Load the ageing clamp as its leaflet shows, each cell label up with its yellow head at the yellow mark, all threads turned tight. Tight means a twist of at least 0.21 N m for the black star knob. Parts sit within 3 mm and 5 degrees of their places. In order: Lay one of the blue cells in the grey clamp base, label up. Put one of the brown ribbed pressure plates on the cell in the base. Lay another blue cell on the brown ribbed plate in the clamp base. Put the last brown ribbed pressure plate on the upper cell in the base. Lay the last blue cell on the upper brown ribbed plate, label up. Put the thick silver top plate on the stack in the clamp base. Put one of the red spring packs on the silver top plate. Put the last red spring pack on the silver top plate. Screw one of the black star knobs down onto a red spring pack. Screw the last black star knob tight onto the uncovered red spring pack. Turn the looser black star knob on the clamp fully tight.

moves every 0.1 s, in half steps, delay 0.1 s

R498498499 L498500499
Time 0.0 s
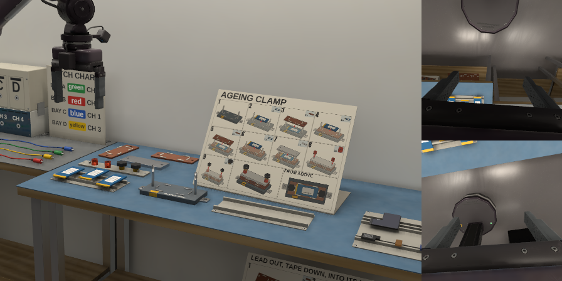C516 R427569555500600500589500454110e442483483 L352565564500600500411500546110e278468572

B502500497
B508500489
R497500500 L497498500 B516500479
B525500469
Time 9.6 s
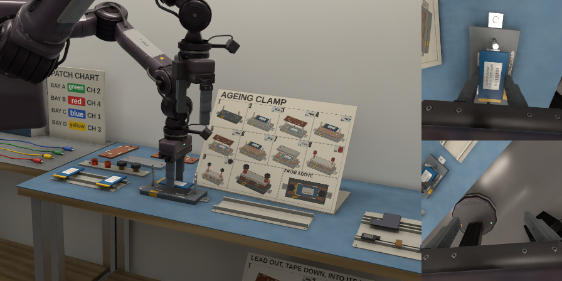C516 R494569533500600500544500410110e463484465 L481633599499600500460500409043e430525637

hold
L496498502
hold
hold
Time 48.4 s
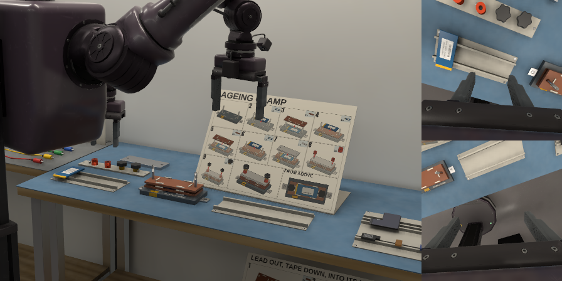C516 R519570546500600500579500439110e520484472 L428612620500600500599500483055e361511623

R531566471501474498500 L417522525501522498500e417534481
R533568470501472498500 L413522527501524498500e412542475
R530564470500474500500 L416522524500522500500e428542472
R525550476500480500500 L435518519500518500500e443532474
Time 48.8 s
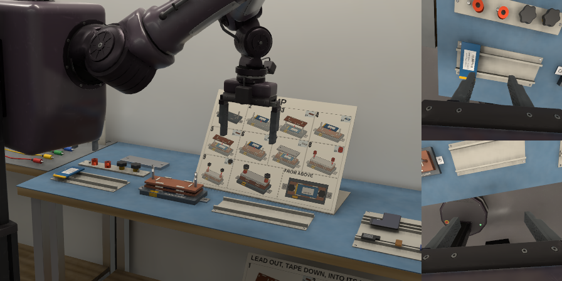C516 R526584541500600500589500455110e524490469 L411617625501600500595499468055e343520619

R517536483500486500500 L456512513502512501500e467526483
R509518489 L476504507502506501500e484516492
hold
hold
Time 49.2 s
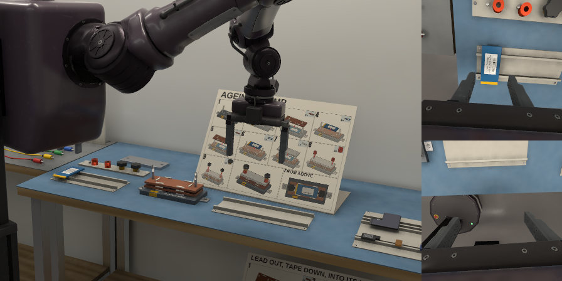C516 R530592537499600500594500465110e526493468 L401620629500600500591500459055e333526614

R498498499501500498500
hold
hold
hold
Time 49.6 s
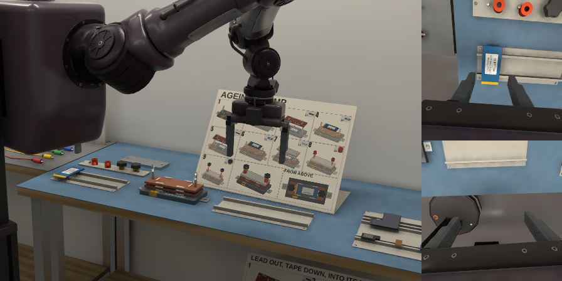C516 R530592537500600500594500465110e526494468 L401620629500600500591500459055e333526614

hold
R500496497
L501498498
R498498496
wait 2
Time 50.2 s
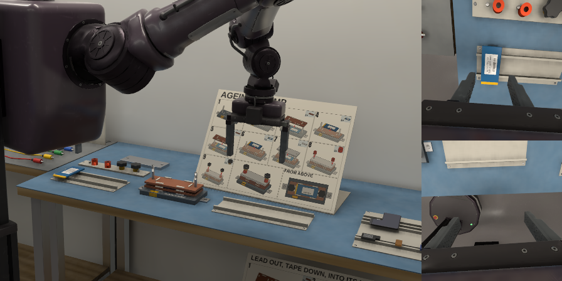C516 R530592537500600500594500465110e526494468 L401620629500600500591500459055e333526614

hold
L497516497
L497536497499498502500
L495546496e512516510
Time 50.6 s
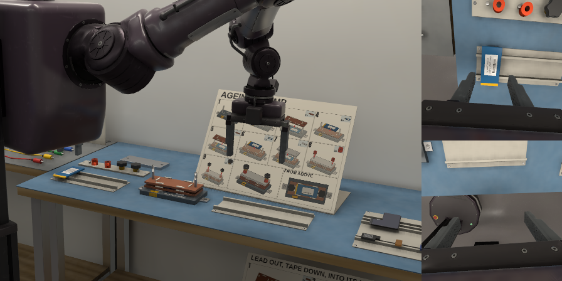C516 R530592537500600500594500465110e526494467 L401622629500600500591500459055e334526614

L495548496500498500500e509524508
L497546497e503522505
L497538497
L498528499
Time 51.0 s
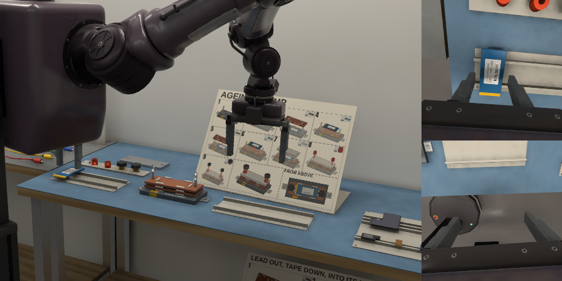C516 R530592537500600500594500465110e526494467 L400633629500600500592500460055e336530616

L500518497
L500510497
hold
hold
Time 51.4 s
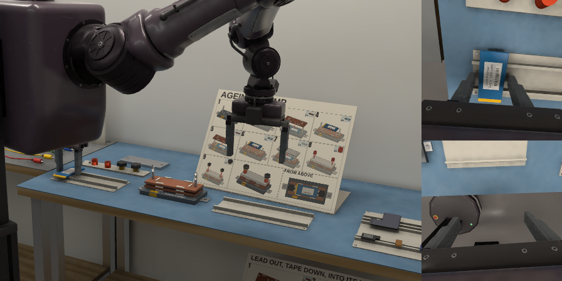C516 R530592537500600500594500465110e526494467 L400637628500600500592500460055e337531617

L498498499500500500483
hold
hold
hold
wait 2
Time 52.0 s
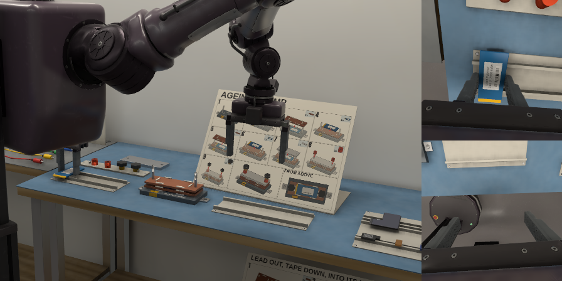C516 R530592537500600500594500465110e526494467 L400637628500600500592500460043e337531617

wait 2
L505476497501502498500
L514456493501508498500
L540454483500524500500
L571460473500540500500
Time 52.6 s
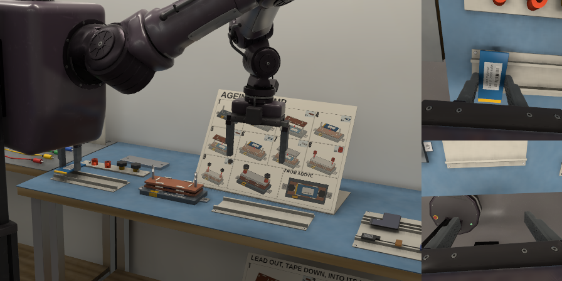C516 R530592537500600500594500465110e526494467 L402632628500600500591500458043e336530616

L596462465500552500500
L605464460500560500500e609470537
L609464458500562500500
L609464458500560500500
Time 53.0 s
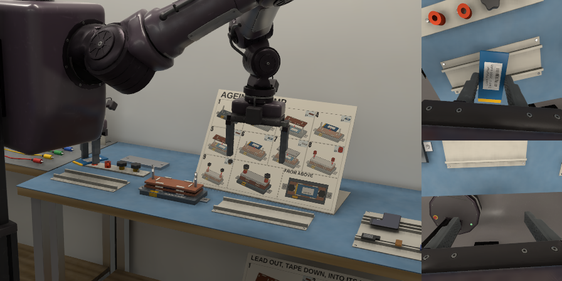C516 R530592537500600500594500465110e526493468 L421624621500600500569500427043e353526624

L608464457500560500500
L607466458500562500500
L609476458498562499500
L612488458500562497500e619484478
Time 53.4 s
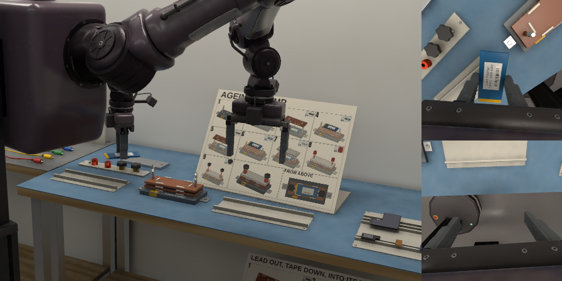C516 R530592537500600500594500465110e526493467 L445616612499600500528500404043e379520626

L611496459501564498500
L607498461501562498500
L592506464498552499500
L568514473500540497500
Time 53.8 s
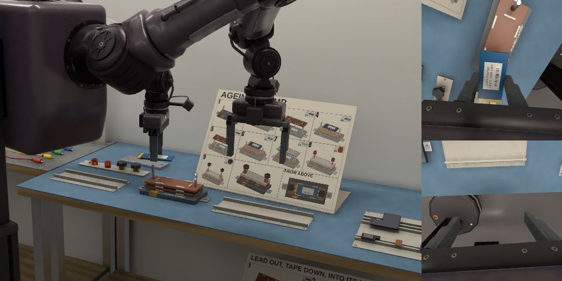C516 R530592537500600500594500465110e526494467 L471615603500600500480500402043e404518620

L535530485501522498500
L511546496501508498500
L500550500
L497540500
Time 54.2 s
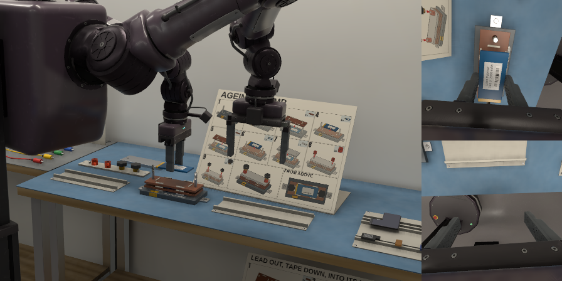C516 R530592537500600500594500465110e526494467 L481620599500600500461500408043e415521615

L496522499
hold
hold
hold
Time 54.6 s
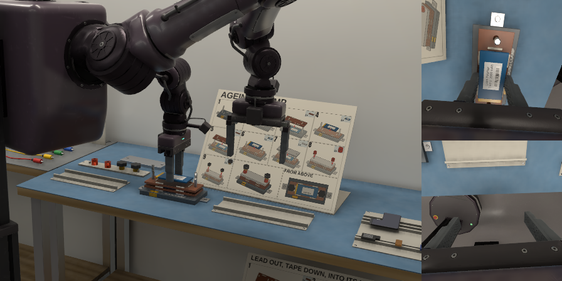C516 R530592537500600500594500465110e526494467 L481628599500600500461500408043e416525615

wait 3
L497498500
hold
hold
L496506499500502500500
L496512499
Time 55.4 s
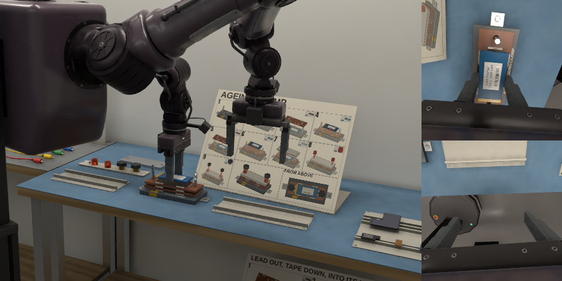C516 R530592537500600500594500465110e526494467 L481628599500600500461500408043e416525615

L496514499
L497512500
L497508500
hold
